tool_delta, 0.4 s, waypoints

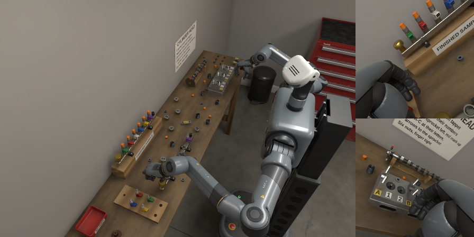R 412 1034 1433, -1 100 -1, -71 0 70, 36, tips 17 21 123, 26 73 125, 6 73 124, -13 40 66. L -106 1074 687, -5 100 3, 91 5 -42, 39, tips 17 -19 124, 26 -74 125, 6 -74 125, -13 -40 67. Base. Camera 1194, 0 71 71, 100 0 0

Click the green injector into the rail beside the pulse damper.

R500500500500500500500t500499500i500499500m500501500r500500500 L433505524507500500500t501500500i500500500r500500500 B500500500
